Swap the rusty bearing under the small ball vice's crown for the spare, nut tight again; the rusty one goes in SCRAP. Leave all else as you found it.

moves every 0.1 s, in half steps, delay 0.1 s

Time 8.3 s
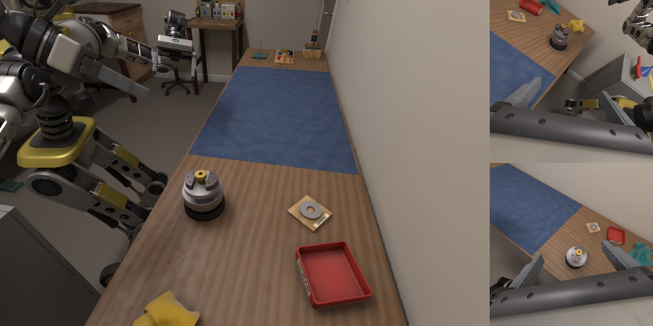C540 R451547360574563525552470420110e389566303 L443570446504556417404480482110e406587534

hold
B503500495
B509500483
B519499467
R502502499 B528499452
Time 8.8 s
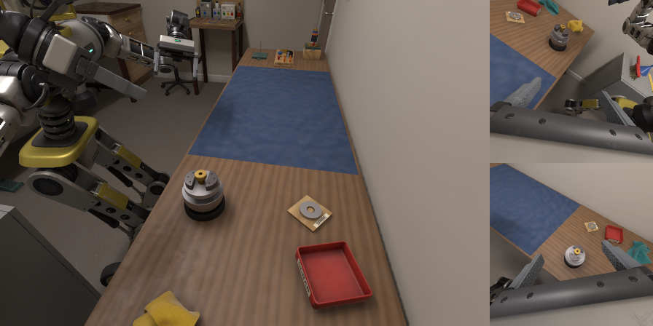C540 R451546357575562523550470419110e388566302 L446570444502556417403480485110e410587533

R501502497 B534498440
L501500497 B537498433
B539498430
B538498433
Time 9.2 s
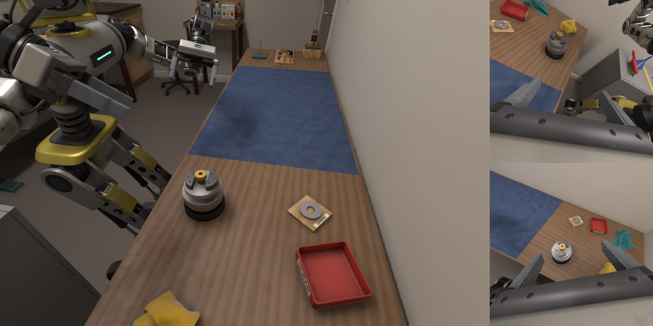C540 R451547340578563507532470410110e378566300 L464570426484556419402480505110e449587520

B534498440
L500500500 B527498451
B519499465
B510500482
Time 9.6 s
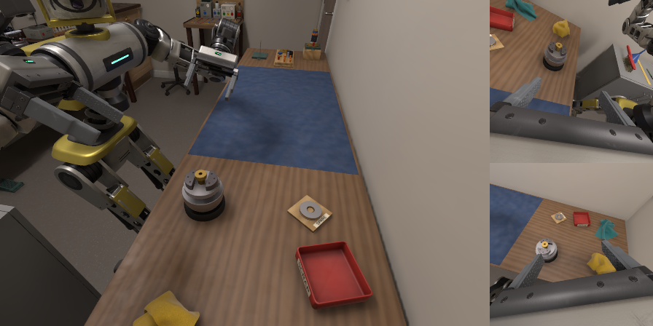C540 R449547328578563496519470406110e372566299 L474570412473556422404480519110e471587508

R501498502 L499500503
hold
hold
L500500500
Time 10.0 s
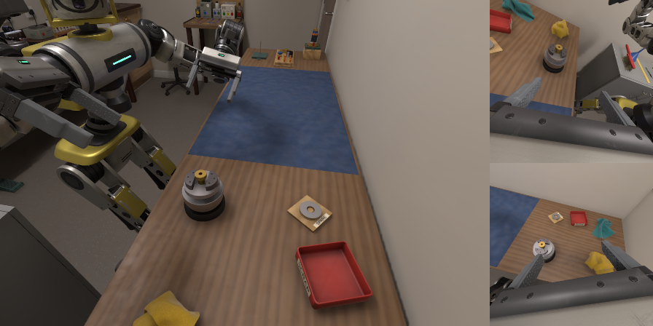C540 R449546327578562494517470406110e370566299 L475570410472556422404480521110e476587505

hold
hold
R517516501507492491500
R538536501515482479500
R559560502524472467500
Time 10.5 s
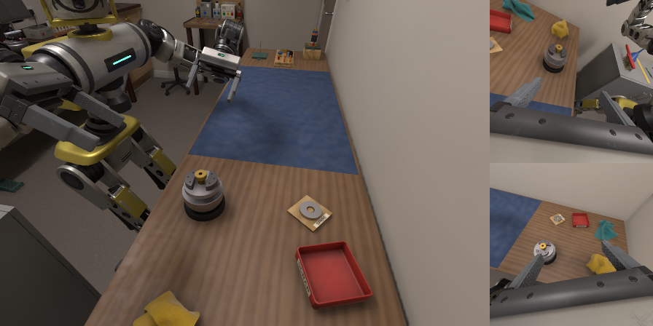C540 R453550327582557502521474406110e370575302 L475570410472556422404480521110e475587505

R573574505528464462496
R580582508529462464500
R581584514527464472491
R573578524520470490500
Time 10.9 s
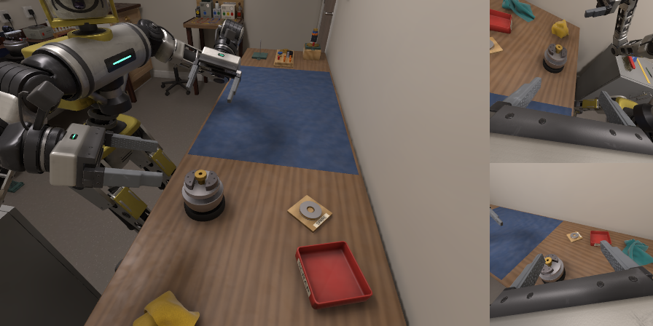C540 R469567329588532535541486410097e370600318 L475570410472556422404480521110e475587505

R560568534507478512489
R542550542493488535500
R524534544483496550490
R508520537479502550500
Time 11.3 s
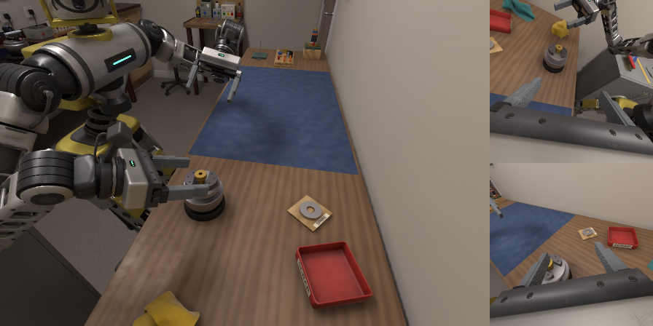C540 R479578337578544544552493415076e376597313 L475570410472556422404480521110e475587505

R498510527480506545500
R494504520480506540489e563434465
R494502520480506540500e588472487
R494502525481506542500e606486502
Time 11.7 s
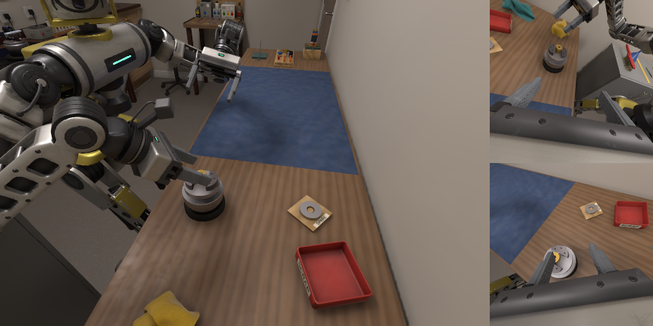C540 R479580343560573533551497414065e387578300 L475570410472556422404480521110e475587505

R492502526479506543490e612484512
R492502530475506548500
R491500536473506556493e631456531
R489502537473506556500e611430529
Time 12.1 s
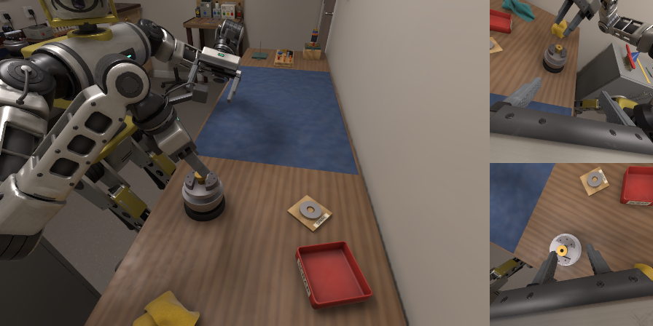C540 R477581350527595515546501411048e418572305 L475570410472556422404480521110e475587505

R488504531473506549500e577414519
R490514518481506535500e541430510
R493522509489504521500e515460502
R498520504e502484499
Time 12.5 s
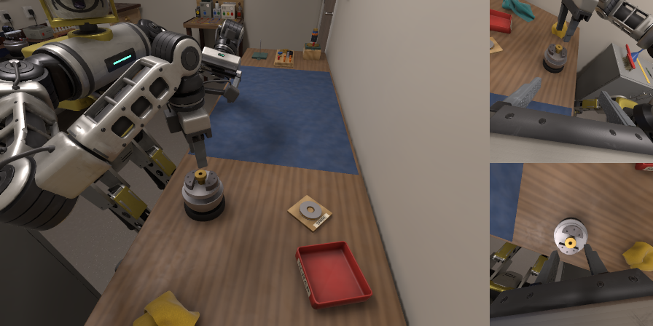C540 R475583354501600500542500409048e429558307 L475570410472556422404480521110e475587505

R499510503499500503497
R500502500500500500500
hold
hold
hold
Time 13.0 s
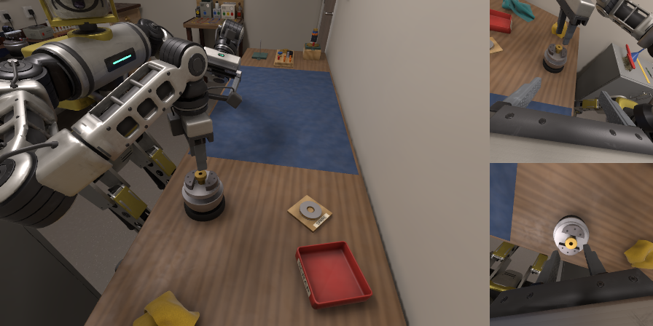C540 R475584355500600500542500409045e429558307 L475570410472556422404480521110e475587505

hold
R501528502e491498493
R501554502e484494489
R500560500e480494486
R500546500
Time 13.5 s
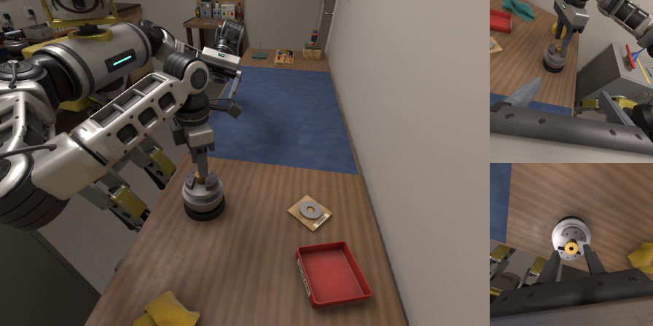C540 R475593355500600500542500409045e426557305 L475570410472556422404480521110e476587505

R500526500
R500510500
hold
R498500501500500500460
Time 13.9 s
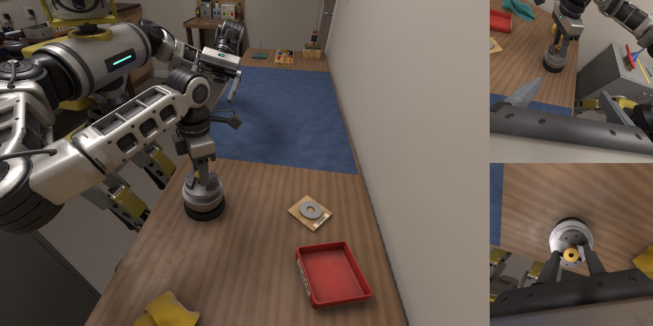C540 R475597355500600500542500409045e426558305 L475570410472556422404480521110e475587505

R498500501500500500460
R500500500500500500469
hold
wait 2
R500500500500454500500
